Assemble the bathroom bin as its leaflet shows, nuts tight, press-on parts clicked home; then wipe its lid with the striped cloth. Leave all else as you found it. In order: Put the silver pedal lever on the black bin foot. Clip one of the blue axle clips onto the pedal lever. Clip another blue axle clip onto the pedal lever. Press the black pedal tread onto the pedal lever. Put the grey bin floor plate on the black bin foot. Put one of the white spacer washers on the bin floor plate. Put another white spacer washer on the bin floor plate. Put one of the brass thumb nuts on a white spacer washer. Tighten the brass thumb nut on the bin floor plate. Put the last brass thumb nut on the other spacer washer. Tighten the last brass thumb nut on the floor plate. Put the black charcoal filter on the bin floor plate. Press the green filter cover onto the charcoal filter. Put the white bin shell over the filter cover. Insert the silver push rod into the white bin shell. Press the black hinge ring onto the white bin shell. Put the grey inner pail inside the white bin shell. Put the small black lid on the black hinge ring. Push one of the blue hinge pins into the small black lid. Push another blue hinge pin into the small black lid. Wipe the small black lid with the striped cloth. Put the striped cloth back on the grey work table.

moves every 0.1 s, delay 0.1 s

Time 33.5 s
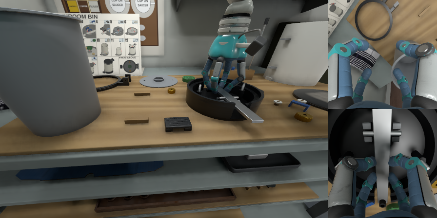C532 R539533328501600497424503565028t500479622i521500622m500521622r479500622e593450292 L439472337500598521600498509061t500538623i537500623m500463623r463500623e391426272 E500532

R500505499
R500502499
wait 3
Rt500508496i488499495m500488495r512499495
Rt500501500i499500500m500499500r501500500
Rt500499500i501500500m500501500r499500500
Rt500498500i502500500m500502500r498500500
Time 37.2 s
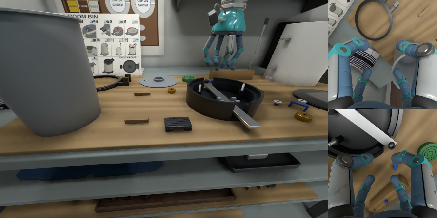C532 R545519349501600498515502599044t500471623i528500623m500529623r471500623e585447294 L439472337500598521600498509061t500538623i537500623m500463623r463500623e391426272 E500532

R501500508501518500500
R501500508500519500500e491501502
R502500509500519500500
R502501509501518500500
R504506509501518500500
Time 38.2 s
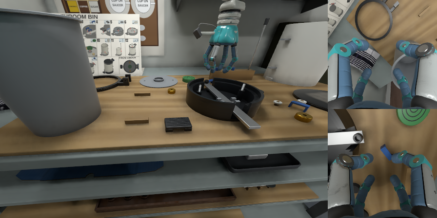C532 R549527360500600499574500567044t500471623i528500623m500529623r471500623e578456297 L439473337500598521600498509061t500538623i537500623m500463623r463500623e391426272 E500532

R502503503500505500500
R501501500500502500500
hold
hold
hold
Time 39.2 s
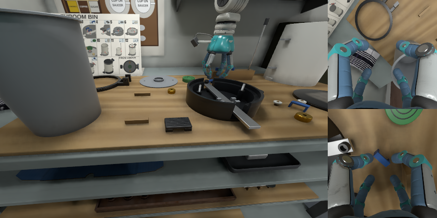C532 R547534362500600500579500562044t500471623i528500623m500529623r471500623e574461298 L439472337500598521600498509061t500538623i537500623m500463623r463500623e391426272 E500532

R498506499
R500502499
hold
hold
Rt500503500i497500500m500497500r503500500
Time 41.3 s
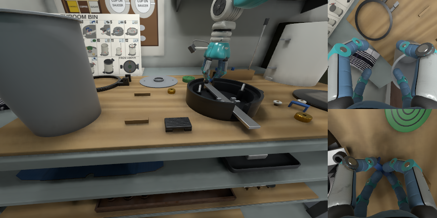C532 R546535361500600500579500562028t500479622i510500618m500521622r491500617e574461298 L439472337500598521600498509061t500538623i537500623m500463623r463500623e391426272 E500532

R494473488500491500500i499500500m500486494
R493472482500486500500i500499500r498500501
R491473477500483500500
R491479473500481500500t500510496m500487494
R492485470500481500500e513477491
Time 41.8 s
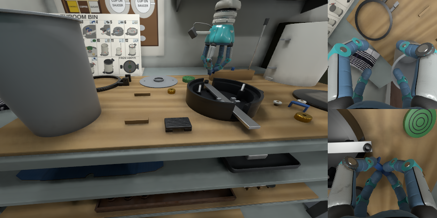C532 R542523353500600500563500578028t500479622i511500618m500521622r490500618e581447294 L439473337500598521600498509061t500538623i537500623m500463623r463500623e391426272 E500532

R494492466500481500500
R495497464500481500500
R496500463500481500500t500509496i500499501r499499501
R495502462499481500500i501499501m500488495r498499501
R494504463499480499500t500508496i501499501m500489495r498499501
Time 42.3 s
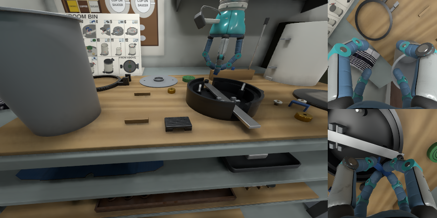C532 R539521334500600500531500595028t500479623i511500619m500521622r489500618e590439289 L439472337500598521600498509061t500538623i537500623m500463623r463500623e391426272 E500532

R493506464500481499500i501499500r498499501e505492495
R493507465500482500500t500507497i501499501m500490496r498499501e503493496
R494507468499483500500t500508496i500499499m500489495r501500499
R495505476499487500500t500510496i496500498m500487494r504500498
R497503484500492500500i495500497
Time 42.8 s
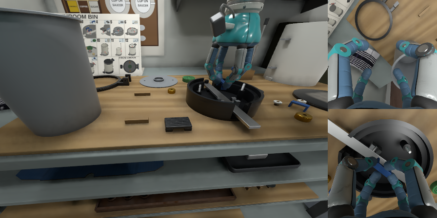C532 R536525316501600499497501600028t500479622i512500619m500521622r488500619e592436288 L439472337500598521600498509061t500538623i537500623m500463623r463500623e391426272 E500532

R498501492500496500500t500511495i494500497m500485493r505500498
Ri496500498r504500498
Rt500510495r503500498
Rt500509496i498500499m500486494r502500499
hold
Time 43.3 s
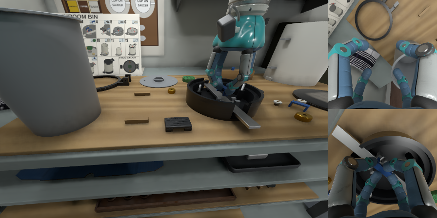C532 R535526314501600499491501600028t500480622i511500618m500521622r489500618e592436288 L439472337500598521600498509061t500538623i537500623m500463623r463500623e391426272 E500532

hold
R500499499500500499500
R500501499500500497500
R499503499500500495500
R499504499500500494500
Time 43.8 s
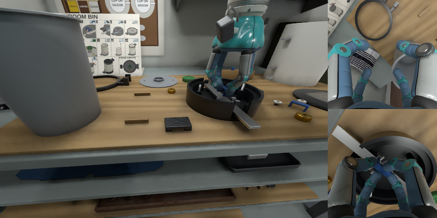C532 R535526313504600499491501600028t500480622i511500618m500521622r489500618e589437289 L439472337500598521600498509061t500538623i537500623m500463623r463500623e391426272 E500532

R499505499501501494500
R499506498501501495500
R500506498500500497500
R501506499
R500504499
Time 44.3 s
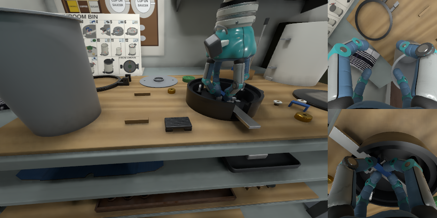C532 R535530313512599500492501600028t500480622i511500618m500521622r489500618e585438290 L439472337500598521600498509061t500538623i537500623m500463623r463500623e391426272 E500532

R500502499
hold
hold
hold
Rt500505498i499500499m500493497r501500499
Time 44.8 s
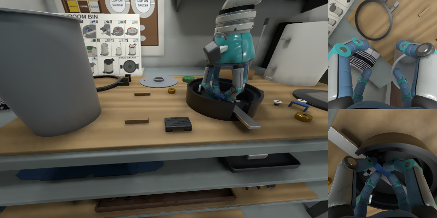C532 R535531313512599500492501600028t500480622i511500618m500521622r489500618e584438291 L439472337500598521600498509061t500538623i537500623m500463623r463500623e391426272 E500532

Rt500501500i499500500m500499500r501500500
Rt500499500i501500500m500501500r498500500
Rt500497500i503500500m500502500r497500500
Ri503500500m500502500r497500500
hold
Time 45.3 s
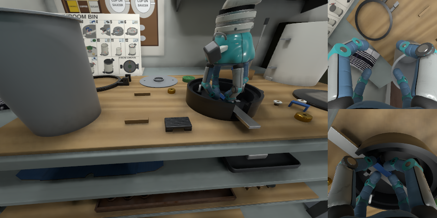C532 R535531313512599500492501600033t500477623i513500618m500523623r487500618e585438291 L439472337500598521600498509061t500538623i537500623m500463623r463500623e391426272 E500532

Ri506500502r494500502
Rt500499500i508500503m500501500r492500503
Ri509500503m500501500r491500503
Ri507500503r493500503
R500497499t500508500i495500502m500492500r504500502
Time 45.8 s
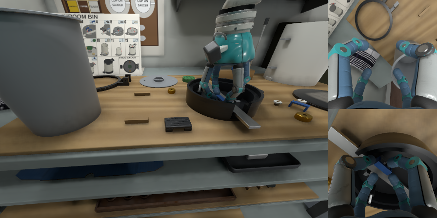C532 R535531313512599500492501600036t500475623i522500622m500525623r478500621e585438291 L439472337500598521600498509061t500538623i537500623m500463623r463500623e391426272 E500532

R500495499t500511500i491500501m500489500r509500501
R500494499500500501500t500507500i494500500m500493500r506500500
R500494499500500502500t500502498i494500496m500493496r505500497
R500495499500500502500t500501498i494500497m500492496r505500497
R501496499500500503500t500505498i492500497m500490496r508500497
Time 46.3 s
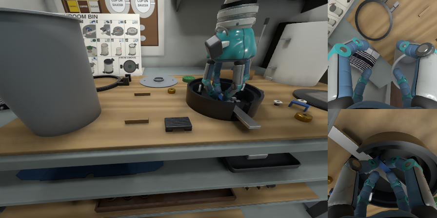C532 R535529313510599500492501600019t500484622i514500621m500517622r485500621e586437290 L439472337500598521600498509061t500538623i537500623m500463623r463500623e391426272 E500532

R501497499500500504500t500506499i493500498r507500498
R501498499500500504500t500505499i494500498m500494498r506500498
R500498500500500503500t500499502i504500503m500503503r497500503
R500498500500500503500t500509495i487500492m500487492r513500492
R500499499500500503500t500498502i505500503m500504503r496500503e505499498
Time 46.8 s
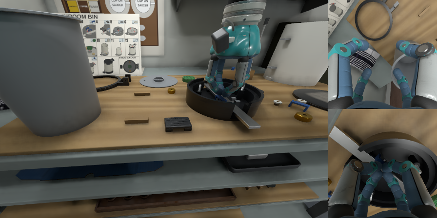C532 R535528313504600499492501600007t500489621i509500620m500510620r491500620e590438289 L439472337500598521600498509061t500538623i537500623m500463623r463500623e391426272 E500532

R501500499500500502500t500505498i493500497m500493497r507500497e502500499
Rt500496502i505500503m500504503r495500503e501501500
R500499499t500497502i505500503m500504503r495500503
Rt500496502
hold
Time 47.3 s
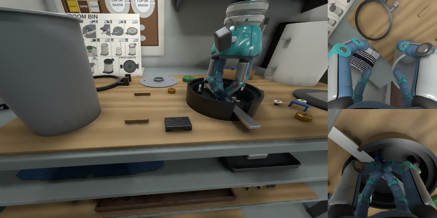C532 R535529313502600499492501600010t500488622i511500622m500511623r489500622e591438289 L439472337500598521600498509061t500538623i537500623m500463623r463500623e391426272 E500532

R500501499m500501500
R500503499500500501500
R500505500
R500506499
R500509499m500502501
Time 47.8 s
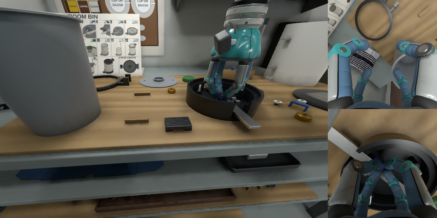C532 R535530314501600499492501600011t500487623i513500623m500511622r487500623e591439289 L439472337500598521600498509061t500538623i537500623m500463623r463500623e391426272 E500532

R500511499
R500511499t500500501m500503502
R500512499
Rm500503503
Rm500504503
hold
Rt500500502m500504504
Rt500495502i505500500m500510504r495500500
R500511500t500493502m500511504
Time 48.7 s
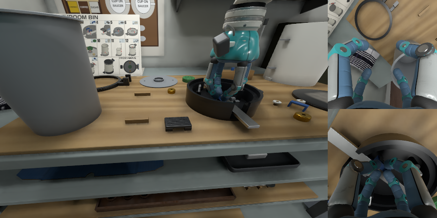C532 R535530314501600500492500600011t500487623i513500623m500511622r487500623e591439290 L439472337500598521600498509061t500538623i537500623m500463623r463500623e391426272 E500532

R500510500m500512504
R500508499t500492502m500514504
R500506499t500492503m500515505
R500504499t500491503m500516505
R500502499t500490504m500517506
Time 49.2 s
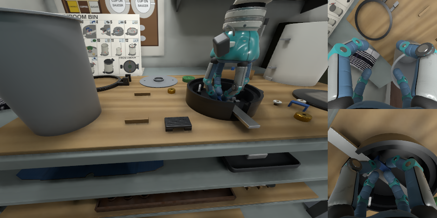C532 R535530314501600499492501600013t500487621i517500623m500513621r483500623e591439289 L439472337500598521600498509061t500538623i537500623m500463623r463500623e391426272 E500532

Rt500489504m500516505
R501500499t500490504m500515505
R502496499t500500501
R506491499500502500500t500497498i508500500m500522503r492500500
R514484498500506500500t500495498i511500500m500510499r489500500
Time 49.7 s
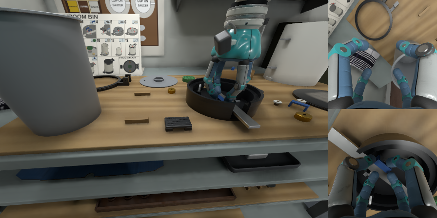C532 R536529313501600499492501600037t500477625i518500623m500527626r482500623e593438288 L439472337500598521600498509061t500538623i537500623m500463623r463500623e391426272 E500532

R524480496500511500500m500500497
R534481495500516500500m500495498e527486480
R538485495500518500500e529488478
R538489495500518500500m500497499e528493479
R536494496500518500500e526497480
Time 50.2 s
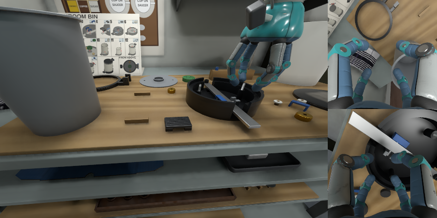C532 R551521311500600499518501598045t500472623i528500623m500530624r472500623e607432278 L439472337500598521600498509061t500538623i537500623m500463623r463500623e391426272 E500532

R534498496500519500500e523499482
R533500497500519500500
R533501498500519499500
R532504499500519499500
R530507501500518500500
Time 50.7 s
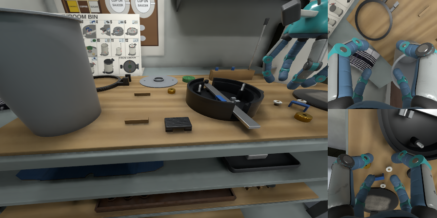C532 R570521310500600499551500586044t500472623i528500623m500529623r472500623e619433269 L439472337500598521600498509061t500538623i537500623m500463623r463500623e391426272 E500532

R529509503501518500500
R528510504501519500500
R527510505500519500500
R526510504500517500500
R522508504500515500500e509509494
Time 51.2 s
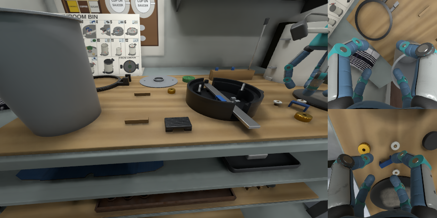C532 R585527312500600500578500563044t500472623i528500623m500529623r472500623e625437264 L439472337500598521600498509061t500538623i537500623m500463623r463500623e391426272 E500532

R515505502500510500500e507508496
R508502501500506500500
R503500500
hold
hold
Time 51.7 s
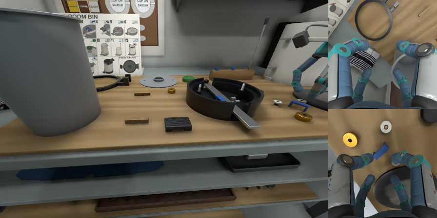C532 R591529314500600500586500552044t500472623i528500623m500529623r472500623e627440263 L439472337500598521600498509061t500538623i537500623m500463623r463500623e391426272 E500532

R496502499501500499500
R491506499
R489512500
R489515500500501500500
R493512499
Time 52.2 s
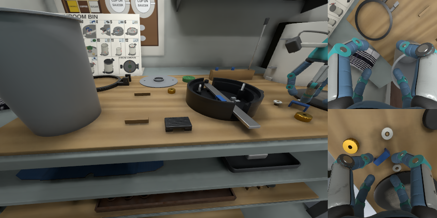C532 R587533314501600500586499551044t500472623i528500623m500529623r472500623e625441267 L439472337500598521600498509061t500538623i537500623m500463623r463500623e391426272 E500532

R498507499
R500503499
hold
hold
Rt500505500i495500500m500497501r504500500
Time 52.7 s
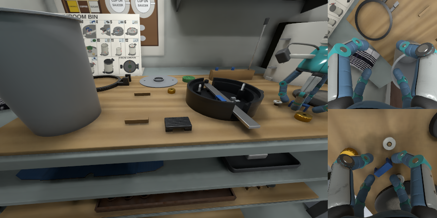C532 R586537314501600500586499551043t500472623i528500623m500527623r472500623e624442268 L439472337500598521600498509061t500538623i537500623m500463623r463500623e391426272 E500532

Rm500496501r505500500
Rt500505500i495500500r505500500
Rm500497500
Rt500510497i487500495m500486495r513500495
Rt500502500i497500500m500497500r503500500
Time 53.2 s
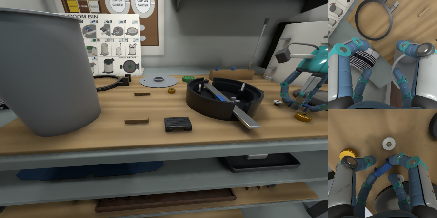C532 R586537314501600500586499551032t500478623i523500623m500523623r477500623e624442268 L439472337500598521600498509061t500538623i537500623m500463623r463500623e391426272 E500532

Rt500507497i489500496m500490496r511500496
Rt500497501i499500500m500504501r501500500
Rm500504501r501500500
Ri499500500
Rr502500500
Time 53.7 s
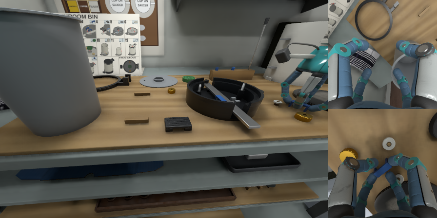C532 R586537314501600500586499551026t500480623i522500623m500519622r478500623e624442268 L439472337500598521600498509061t500538623i537500623m500463623r463500623e391426272 E500532

R500498499m500501501
R500495499r503500500
R499490499i497500499r503500499
R493483501500502500500
R486478503500505500500r503500499
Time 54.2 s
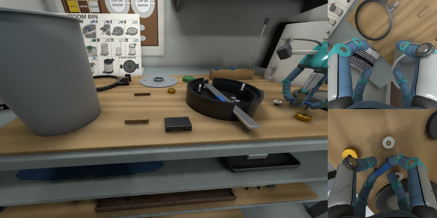C532 R585533314501600500587499550028t500479623i522500624m500521623r478500624e624441267 L439472337500598521600498509061t500538623i537500623m500463623r463500623e391426272 E500532

R475475506500508500500i496500499r503500499
R466474508500511500500e479485513
R460477507499512500500e473485517
R457482504499513500500i496500499r504500499e471487518
R455490499500513500500r504500498
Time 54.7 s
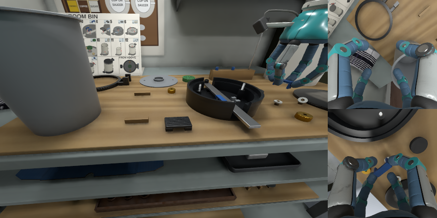C532 R567521318501600499595499531028t500479623i522500624m500521623r478500624e613433274 L439472337500598521600498509061t500538623i537500623m500463623r463500623e391426272 E500532

R455498495500513500500i495500498
R458507492500512500500
R463512492500511500500
R474511493499509500500
R485507495500506500500r505500498
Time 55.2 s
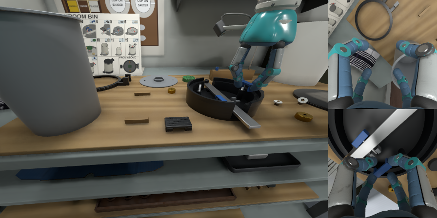C532 R546525315502600499599498511028t500479623i521500623m500521623r478500623e598433283 L439472337500598521600498509061t500538623i537500623m500463623r463500623e391426272 E500532

R493503497
Ri495500498
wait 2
Rr506500498
hold
R500500499
R500501499
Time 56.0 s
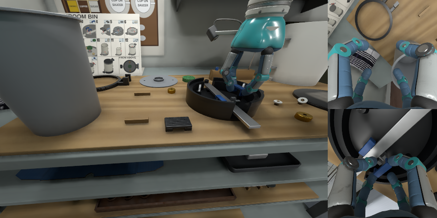C532 R545526314502600499600498508028t500479623i521500623m500521623r478500623e596433284 L439472337500598521600498509061t500538623i537500623m500463623r463500623e391426272 E500532

R500502499i494500498
R500503499501501501500
R500505499
R500506498r507500498
R500506499
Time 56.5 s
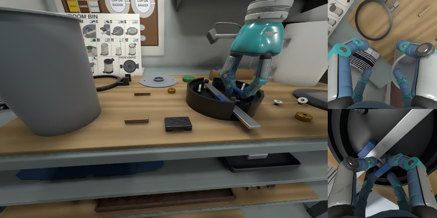C532 R544528314501600500600499507028t500479623i521500623m500521623r479500623e596434285 L439472337500598521600498509061t500538623i537500623m500463623r463500623e391426272 E500532

R500505499e496501502
R500503499r507500498
R500501499
Ri493500498
hold
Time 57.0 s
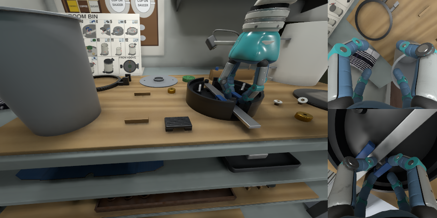C532 R545531314501600500600499508028t500479623i521500623m500521623r479500623e595435286 L439472337500598521600498509061t500538623i537500623m500463623r463500623e391426272 E500532

hold
Rt500496500i497500497m500504500r503500498
Rt500495500i499500497m500505500r501500498
Ri500500498r500500498
Ri500500499r500500499
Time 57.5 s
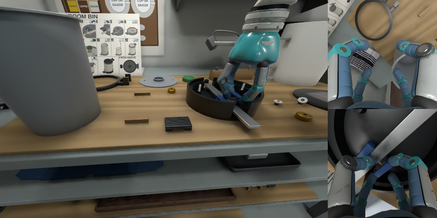C532 R545531314501600500600499508036t500475623i522500622m500525623r478500622e595435286 L439472337500598521600498509061t500538623i537500623m500463623r463500623e391426272 E500532

Ri500500499r499500499
Ri501500500r499500500
Rt500504500i502500501m500495500
R500497499t500511500i503500502m500488500r498500501
R500494499t500512500i503500501m500488500
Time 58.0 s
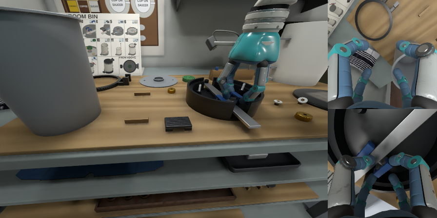C532 R545531314501600500600499507029t500479623i524500622m500522624r477500622e595435285 L439472337500598521600498509061t500538623i537500623m500463623r463500623e391426272 E500532

R500493499t500508497i487500496m500487494r513500496
R500493499t500518489i467500483m500472481r533500483
R500495499t500501501i496500501m500499501r504500501
Ri504500505m500507506r495500505
R500498499i505500505r495500505
